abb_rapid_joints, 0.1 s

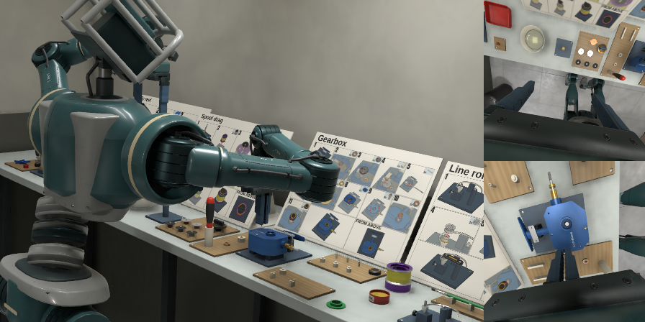R joints 81 27 -80 100 -97 97 -19, 442 -70 887, 0 1 -100, -100 -2 0, 5. L joints 144 62 -106 113 -54 109 -126, 330 276 1131, 0 0 -100, 0 -100 0, 110. Torso joints 328. Base. Camera -811 -1435 1416, 64 74 -20, 76 -64 5
T_ROB_R: MoveAbsJ [80.8,26.6,-80.2,100.3,-97.3,96.6,-18.6], vmax, fine, tool0;
T_ROB_R: g_MoveTo 5.1;
T_ROB_L: MoveAbsJ [143.6,61.6,-106.4,113.1,-54.3,108.7,-126.2], vmax, fine, tool0;
T_ROB_L: g_MoveTo 110.0;
Set_torso [328.2];
Set_base [0.0,0.0,0.0];

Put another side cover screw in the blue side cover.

T_ROB_R: MoveAbsJ [80.4,26.9,-80.2,100.6,-97.7,96.0,-18.7], vmax, fine, tool0;
T_ROB_R: g_MoveTo 0.0;
